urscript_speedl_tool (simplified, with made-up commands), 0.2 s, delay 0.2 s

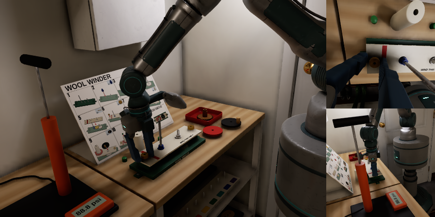R -73 454 760, 10 99 6, 81 -11 57, 34. Base. Camera 517, -2 37 93, 100 6 0

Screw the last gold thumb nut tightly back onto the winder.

speedl(in_tool([0.020, -0.004, -0.001, 0.00, 0.18, -1.30]), a=5)
rq_move(158)
set_base([0.000, 0.000, 0.00])
